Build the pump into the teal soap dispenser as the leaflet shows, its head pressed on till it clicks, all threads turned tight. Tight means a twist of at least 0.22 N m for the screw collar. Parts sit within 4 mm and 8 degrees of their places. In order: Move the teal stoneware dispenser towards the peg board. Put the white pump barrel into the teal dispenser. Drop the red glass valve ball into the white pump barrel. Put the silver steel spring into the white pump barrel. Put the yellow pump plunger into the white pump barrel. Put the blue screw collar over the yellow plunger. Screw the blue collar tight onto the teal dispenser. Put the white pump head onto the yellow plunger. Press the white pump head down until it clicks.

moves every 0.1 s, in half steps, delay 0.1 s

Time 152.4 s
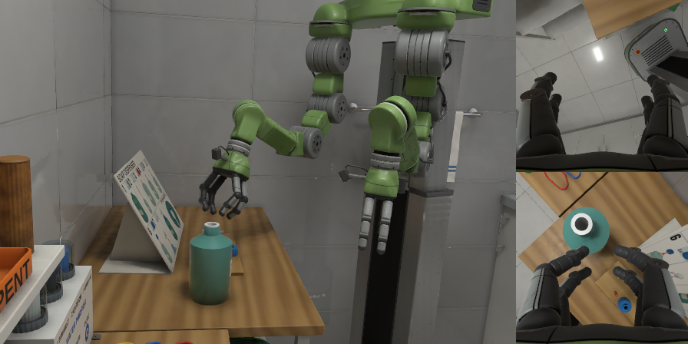C511 R480585537476591466416498554037t519473646i518526646m482526646r482474646e538549617 L566582492493600496525505597126t518574647i518426647m482426647r482574647e603549557

R519564608520498485500t500505500
R517560603517498486500t500506500m500495500
R516550585513500490500t500506500i500494500m500494500r500506500
R512536562507500494500t500502499i500497499m500497499r500503499
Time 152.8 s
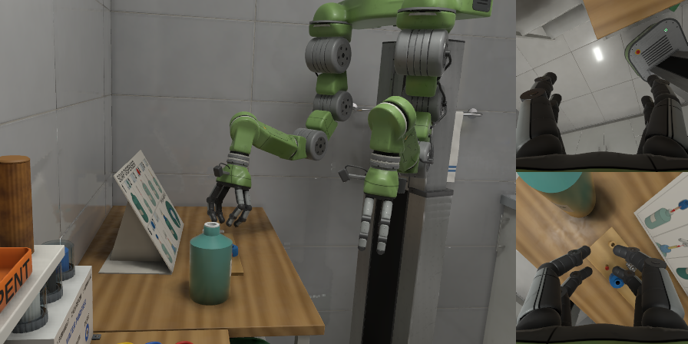C511 R484598559486596477415500552031t519477647i518524647m482524647r482477647e543552628 L566582492493600496525505597126t518574647i518426647m482426647r482574647e603549557

R507520534t500506498i500491497m500491497r500509497
Rt500501500i500498500m500499500r500502500
Rt500505499i500494499m500494499r500506499
Rt500499501i500502501m500501501r500498501
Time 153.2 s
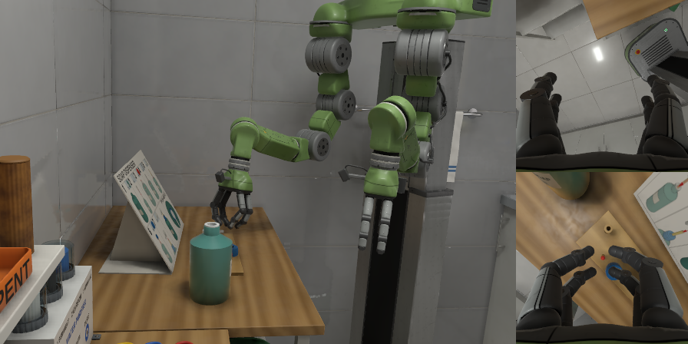C511 R485602565488597479415501552020t519482646i518518646m482518646r482482646e546553632 L566582492493600496525506597126t518574647i518426647m482426647r482574647e603549557

Rm500501501
Rr500497501
hold
hold
R501514503
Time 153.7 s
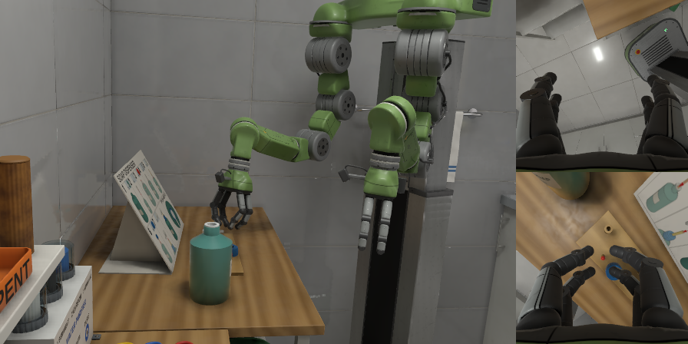C511 R485602565488597479415501552022t519481647i518519646m482519647r482481646e546553632 L566582492493600496525506597126t518574647i518426647m482426647r482574647e603549557

R501534503
R499556502
R499568502
R501568503
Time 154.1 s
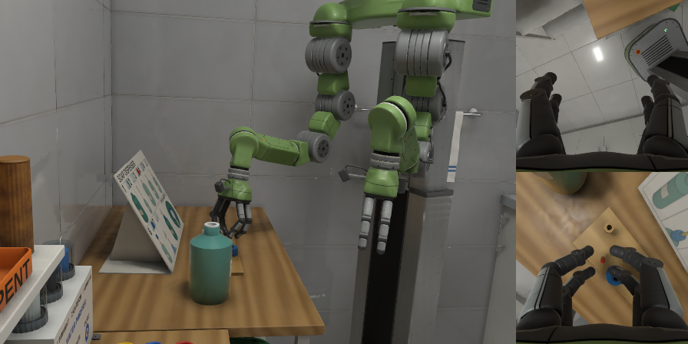C511 R485610565488597479415501552022t519481647i518519646m482519647r482481647e547555632 L566582492493600496525506597126t518574647i518426647m482426647r482574647e603549557

R503558503t500503500i500498500m500497500r500503500
R501544503t500505500i500496500m500495500r500505500
R501530503t500505500m500495500
R502514501t500504500i500496500m500495500r500505500
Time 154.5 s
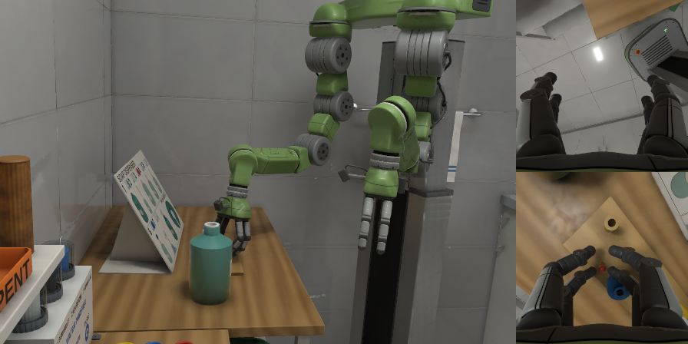C511 R485622565488597479415501552016t519485647i518517646m482516647r482484647e547557633 L566582492493600496525506597126t518574647i518426647m482426647r482574647e603549557

R502504501i500496500m500497500
Rt500503499i500497499m500496499r500504499
Rt500506497i500493497m500491496r500508496
Rt499500500i500499501m500499500r500501500
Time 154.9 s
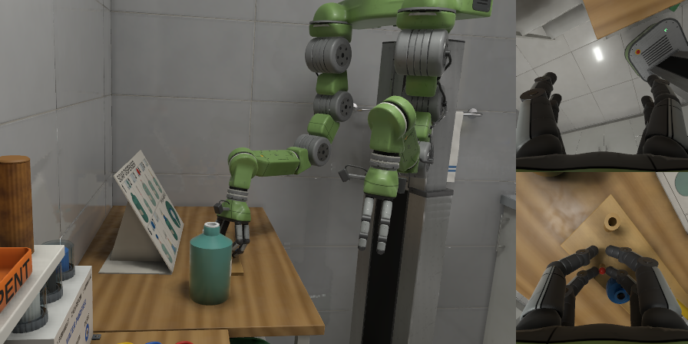C511 R485623565488597479415501552008t519489646i518513646m482513647r482487647e547558633 L566582492493600496525506597126t518574647i518426647m482426647r482574647e603549557

Rt500498501
Ri500502502
hold
Rm500498499r500502500
